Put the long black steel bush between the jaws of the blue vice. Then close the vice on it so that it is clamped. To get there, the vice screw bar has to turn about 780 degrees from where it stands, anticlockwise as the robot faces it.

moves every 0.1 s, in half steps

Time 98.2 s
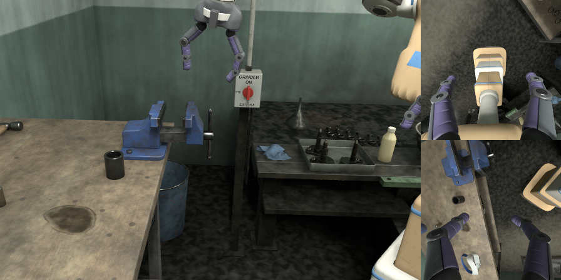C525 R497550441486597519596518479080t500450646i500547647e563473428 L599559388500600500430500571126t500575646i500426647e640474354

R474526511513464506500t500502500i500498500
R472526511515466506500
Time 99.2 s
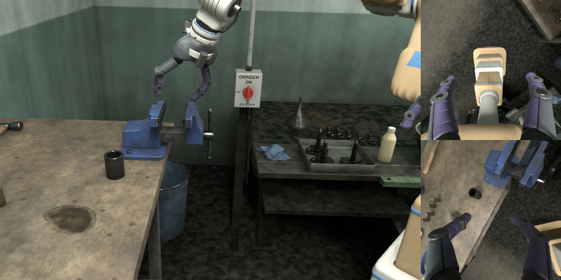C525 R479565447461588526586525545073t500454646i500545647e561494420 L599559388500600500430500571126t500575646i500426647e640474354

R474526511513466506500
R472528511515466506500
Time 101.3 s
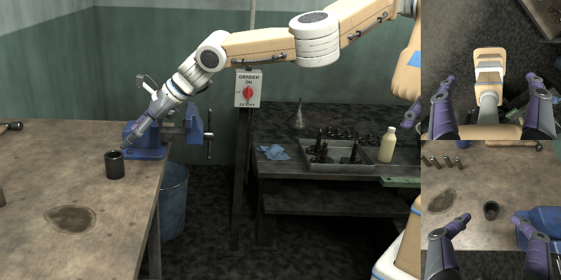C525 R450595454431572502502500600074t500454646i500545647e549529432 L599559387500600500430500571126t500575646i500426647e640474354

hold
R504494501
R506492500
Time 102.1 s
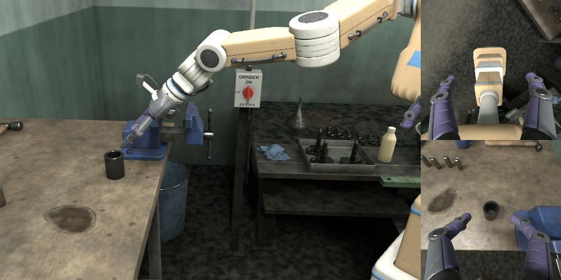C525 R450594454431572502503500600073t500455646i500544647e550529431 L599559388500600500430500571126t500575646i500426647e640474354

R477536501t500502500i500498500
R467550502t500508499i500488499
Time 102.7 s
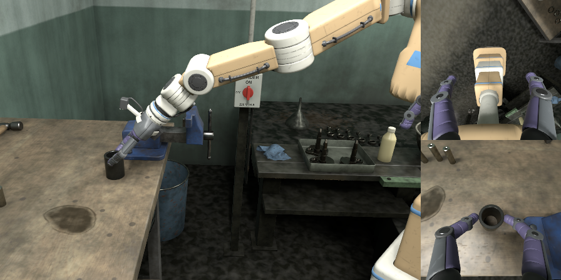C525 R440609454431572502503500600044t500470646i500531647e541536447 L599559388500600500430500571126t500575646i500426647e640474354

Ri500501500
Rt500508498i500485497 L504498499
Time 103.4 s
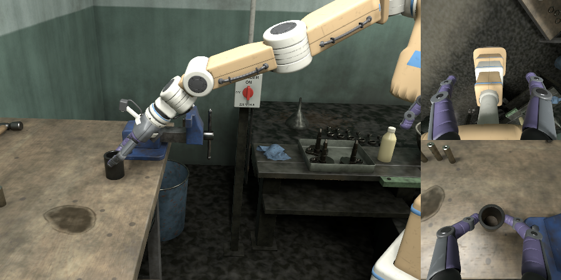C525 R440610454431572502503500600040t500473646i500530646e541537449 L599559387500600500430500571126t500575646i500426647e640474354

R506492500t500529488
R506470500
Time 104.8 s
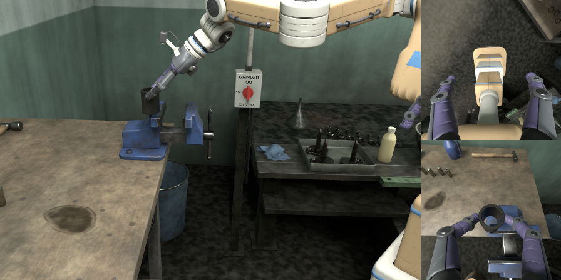C525 R462574481430571501501500600040t500473646i500530646e544521435 L599559388501600500430500571126t500575646i500426647e640474354

R570498584e473504540
R562498574501500497500e470490544
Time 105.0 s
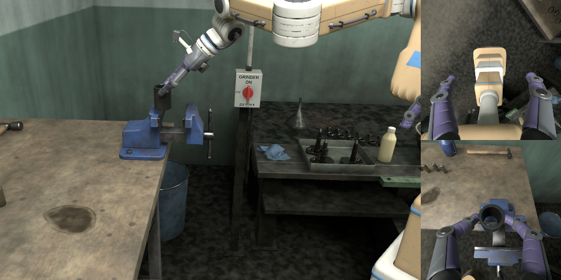C525 R469575490430571501502500600040t500473646i500530646e541522439 L599559388501600500430500571126t500575646i500426647e640474354

R548498556e472476537
R530498534e482480527
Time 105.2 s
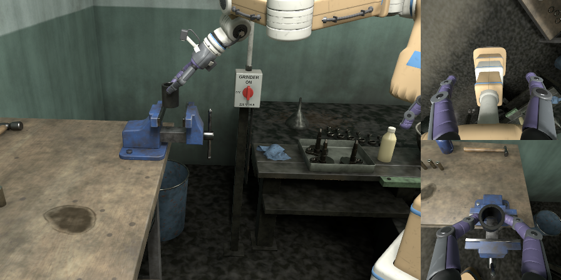C525 R473575495430572501502500600040t500473646i500530646e539519443 L599559388500600500430500571126t500575646i500426647e640474354

R515496514e492490513
Re498494507
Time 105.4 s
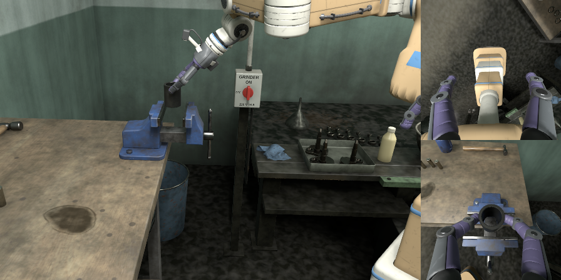C525 R474575496430572501501500600040t500473646i500530646e538518444 L599559388500600500430500571126t500575646i500426647e640474354

hold
hold
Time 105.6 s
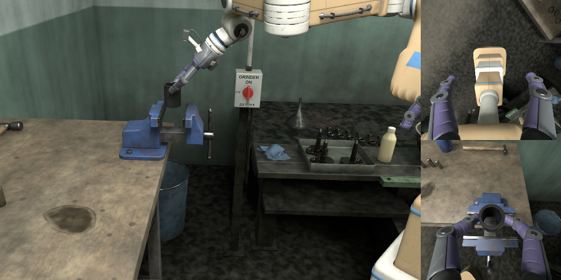C525 R474575496431572501501500600040t500473646i500530646e537518444 L599559387501600500430500571126t500575646i500426647e640475354

R507516502
R508540504
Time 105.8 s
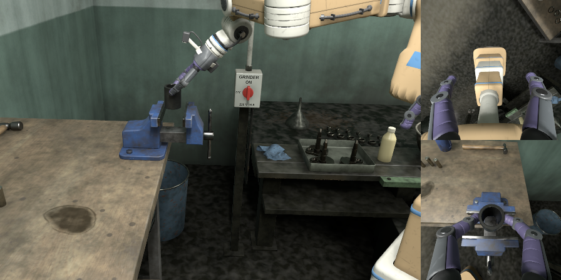C525 R474578496431572501501500600040t500473646i500530646e538519444 L599559388500600500430500571126t500575646i500426647e640474354

R507556502
R504556501
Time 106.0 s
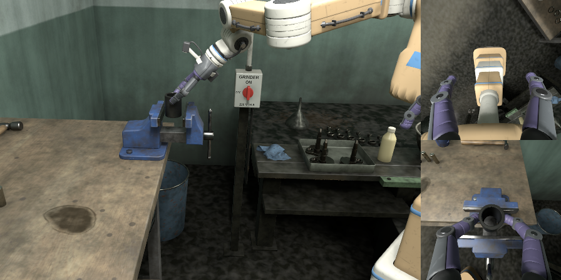C525 R474583496431572501501500600040t500473646i500530646e539523444 L599559388500600500430500571126t500575646i500426647e640475354

R504548501
R506536500
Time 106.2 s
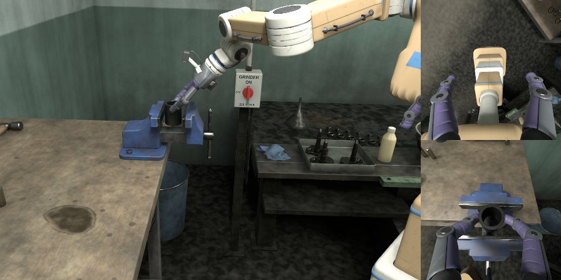C525 R474590496431572501501500600040t500473646i500530646e540527444 L599559387500600500430500571126t500575646i500426647e640475354

R506524500
R506516500
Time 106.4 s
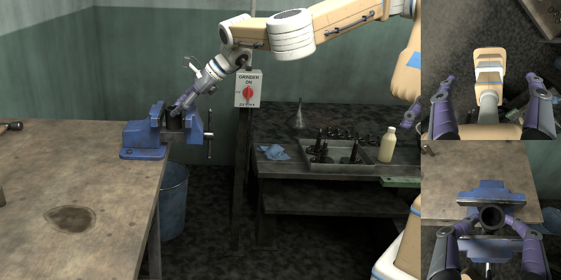C525 R474593496431572501501500600040t500473646i500530646e541529443 L599559387500600500430500571126t500575646i500426647e640475354

R504504501
hold
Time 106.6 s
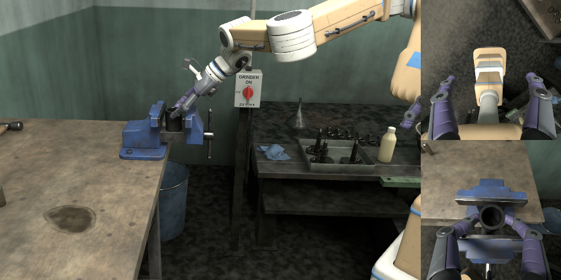C525 R474594496431572501501500600040t500473646i500530646e541530443 L599559387500600500430500571126t500575646i500426647e640475354

hold
R504496501t500524491i500463486
Rt500514496i500474492
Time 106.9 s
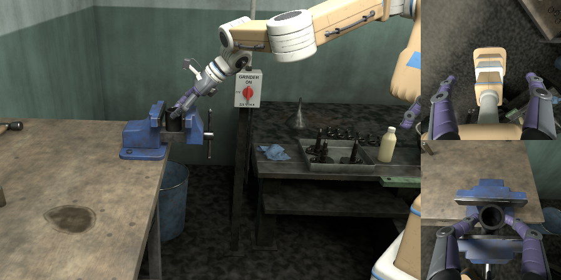C525 R474594496431572501501500600040t500472646i500530646e541530443 L599559387500600500430500571126t500575646i500426647e640475354

Rt500483503i500508503
Rt500447495i500543499
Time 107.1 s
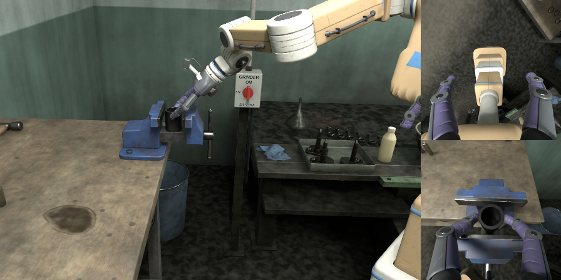C525 R474594496431572501501500600050t500465648i500531648e541530443 L599559387500600500430500571126t500575646i500426647e640475354

Rt500433484i500569484
R502496499t500446480i500556485
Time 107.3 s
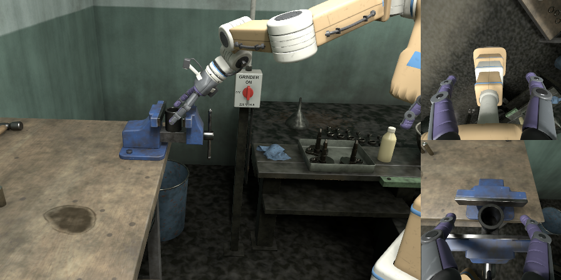C525 R474594496431572501501500600126t500416639i500577644e541530443 L599559387500600500430500571126t500575646i500426647e640475354

Rt500472484i500533484
Rt500489492i500516489
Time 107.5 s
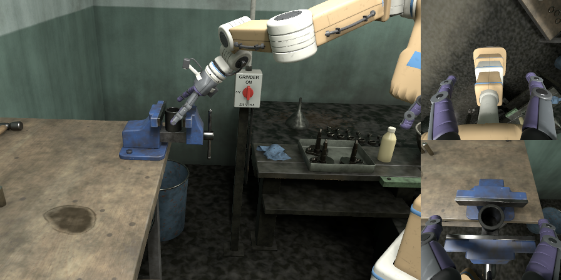C525 R474594496431572501501500600126t500405633i500594634e541530443 L599559387501600500430500571126t500575646i500426647e640475354

hold
hold
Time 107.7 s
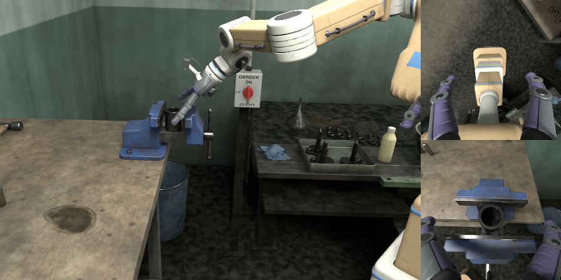C525 R474594496431572501501500600126t500399627i500601630e541530443 L599559388500600500430500571126t500575646i500426647e640475354

Rt500499498
R507490502t500500499
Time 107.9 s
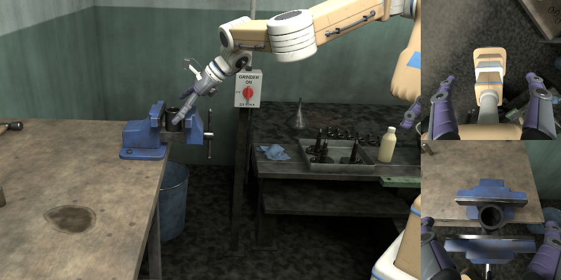C525 R474594496431572501501500600126t500398627i500602629e541530443 L599559387500600500430500571126t500575646i500426647e640475354

R518466503
R533444504498502501500e491472503
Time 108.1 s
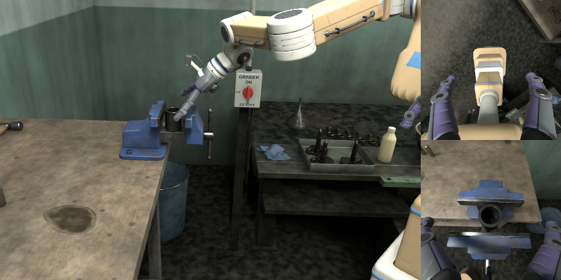C525 R476590497431572501502500600126t500399626i500602629e541529443 L599559388501600500430500571126t500575646i500426647e640475354

R556438511494508502500e482450510
R576444521491512503500e468422530
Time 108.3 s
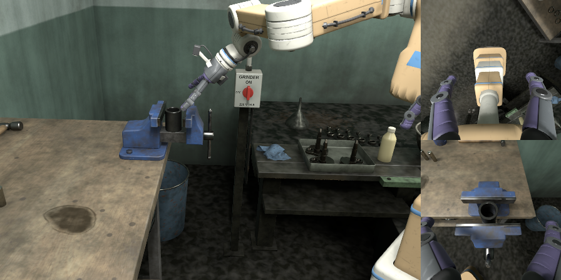C525 R483584498430571503506502600126t500399626i500602629e539524444 L599559387501600500430500571126t500575646i500426647e640474354

R590466531485518505500e457406562
R597486540481522506500e449388614
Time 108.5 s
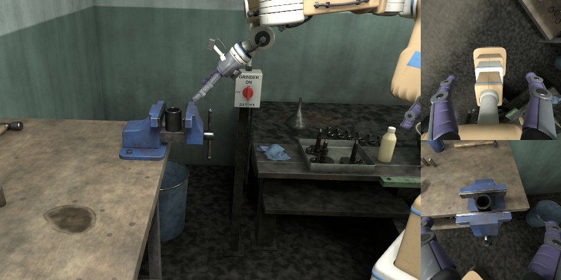C525 R492581502428569504513507599126t500399626i500602629e535515449 L599559387501600500430500571126t500575646i500426647e640475354

R597500544481524506500e458378672
R593510541478524505500e485392728
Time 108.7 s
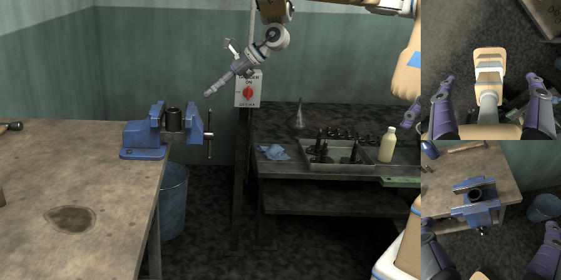C525 R501582507427568507522514597126t500399626i500602629e530502467 L599559388501600500430500571126t500575646i500426647e640474354

R585528539477524506500e523444762
R573546543477524508500e563514755
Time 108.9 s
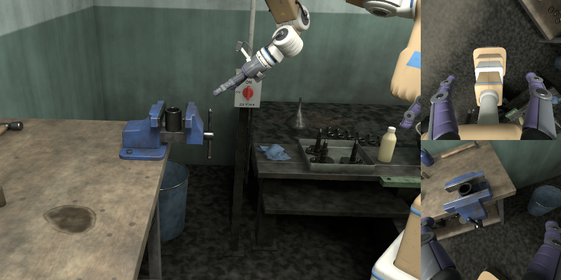C525 R509585512426567508530522593126t500399626i500602629e532495495 L599559388500600500430500571126t500575646i500426647e640475354

R556566543479524507500e579556701
R538582540480524504500e578574641
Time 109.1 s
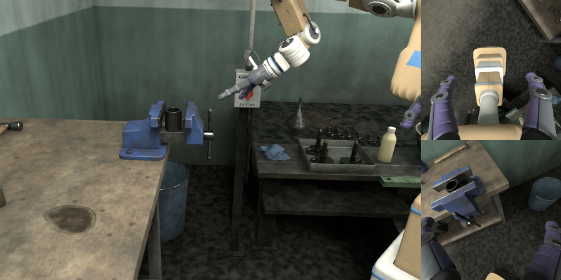C525 R513591516425566510536528589126t500399626i500602629e540501518 L600559388500600500430500571126t500575646i500426647e640474354

R523588537482522504500
R512590536483520506500
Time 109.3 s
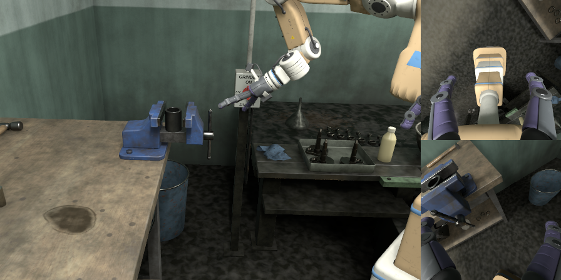C525 R515603521425565512544536582126t500399626i500602629e547509528 L599559387500600500430500571126t500575646i500426647e640475354

R498576532487518504500
R483560525489516504500
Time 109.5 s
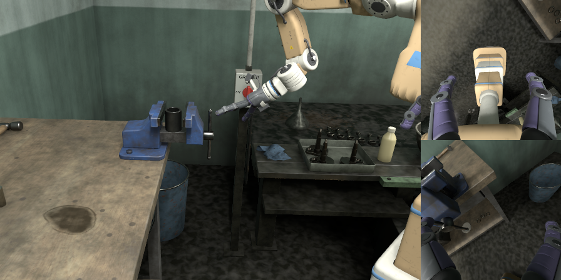C525 R514611524424564514548541578126t500399626i500602629e551516532 L599559387500600500430500571126t500575646i500426647e640475354

R472528503492512501500
R466494480
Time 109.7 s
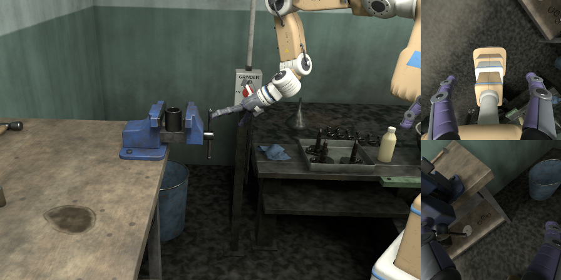C525 R510614524424564515551543575126t500399626i500602629e552518532 L599559388500600500430500571126t500575646i500426647e640475354

R477476455
R491476435
